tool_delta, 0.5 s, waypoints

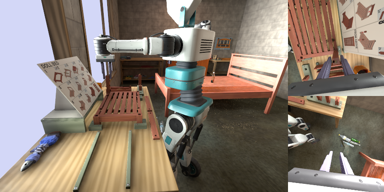R 269 172 1422, 0 100 0, -16 0 99, 30. L -279 236 1006, 0 100 -1, -100 0 -6, 38. Base. Camera 425, 0 36 93, 100 -1 0

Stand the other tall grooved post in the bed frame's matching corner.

R500500500 L500499476500500500507 B500500500
